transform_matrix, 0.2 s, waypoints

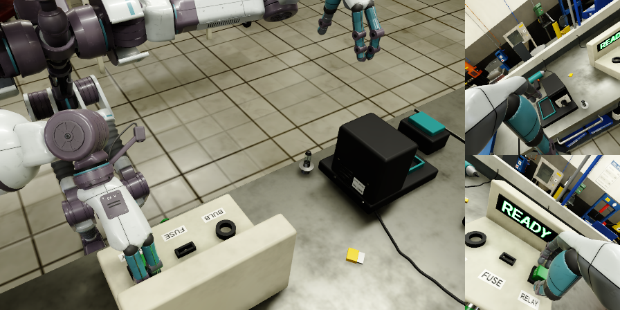R 841 -60 96, 5 -1 -100, 100 0 5, 39, tips 21 28 153, 34 88 155, 9 88 154. L 653 548 282, 0 0 -100, -100 0 0, 119, tips 21 14 152, 30 -130 154, 6 -130 154. Camera 1287 -132 743, -63 38 -68, 52 86 0
right matrix: 0.003 0.999 0.046 0.841 1.000 -0.003 -0.013 -0.060 -0.013 0.046 -0.999 0.096; gripper: 0.039; thumb: 0.021 0.028 0.153; index: 0.034 0.088 0.155; middle: 0.009 0.088 0.154
left matrix: 0.001 -1.000 0.000 0.653 -1.000 -0.001 0.000 0.548 0.000 0.000 -1.000 0.282; gripper: 0.119; thumb: 0.021 0.014 0.152; index: 0.030 -0.130 0.154; middle: 0.006 -0.130 0.154

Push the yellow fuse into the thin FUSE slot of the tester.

right matrix: 0.003 0.999 0.046 0.840 1.000 -0.002 -0.013 -0.060 -0.013 0.046 -0.999 0.104; gripper: 0.040; thumb: 0.021 0.027 0.153
